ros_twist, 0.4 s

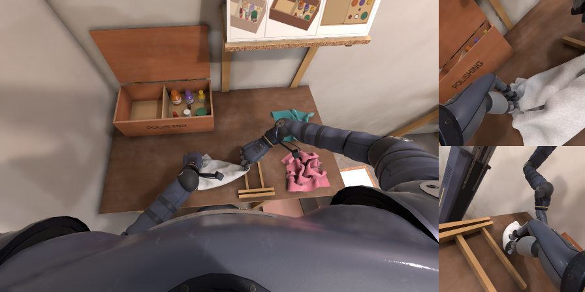R 330 -141 52, -16 30 -94, -44 83 34, 0, tips 18 50 124, 27 54 127, 5 39 118, -10 42 56, -22 41 51. L 362 58 19, 3 0 -100, -100 7 -3, 0, tips 14 -38 126, 24 -50 126, 6 -53 126, -10 -40 58, -21 -39 53. Base. Head -6 66. Camera 109 -6 781, 41 -4 -91, -10 -100 0

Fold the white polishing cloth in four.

right_twist: {linear: {x: 0.001, y: 0.000, z: 0.000}, angular: {x: 0.00, y: 0.00, z: 0.00}}
right_gripper: {position: 0.000}
right_thumb: {thumb_x: 0.000, thumb_y: 0.000, thumb_z: 0.000}
right_index: {index_x: 0.000, index_y: 0.000, index_z: 0.000}
right_middle: {middle_x: 0.000, middle_y: 0.000, middle_z: 0.000}
right_ring: {ring_x: 0.000, ring_y: 0.000, ring_z: 0.000}
right_little: {little_x: 0.000, little_y: 0.000, little_z: 0.000}
left_twist: {linear: {x: -0.001, y: 0.010, z: 0.067}, angular: {x: 0.00, y: 0.00, z: 0.00}}
left_gripper: {position: 0.000}
left_thumb: {thumb_x: 0.000, thumb_y: 0.000, thumb_z: 0.000}
left_index: {index_x: 0.000, index_y: 0.000, index_z: 0.000}
left_middle: {middle_x: 0.000, middle_y: 0.000, middle_z: 0.000}
left_ring: {ring_x: 0.000, ring_y: 0.000, ring_z: 0.000}
left_little: {little_x: -0.001, little_y: -0.002, little_z: -0.002}
cmd_vel: {linear: {x: 0.000, y: 0.000}, angular: {z: 0.000}}
head: {pan: 0.00, tilt: 0.00}
